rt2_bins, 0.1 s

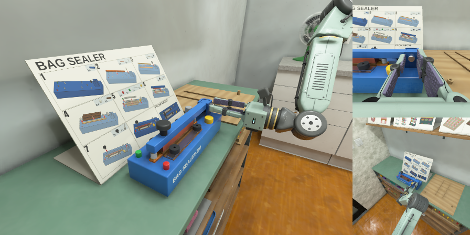R 817 220 96, 100 0 0, 0 -100 0, 27. Base. Camera 657 745 323, 46 -77 -45, -86 -51 0

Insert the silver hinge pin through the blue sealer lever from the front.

0 119 128 128 128 128 128 198 128 128 128
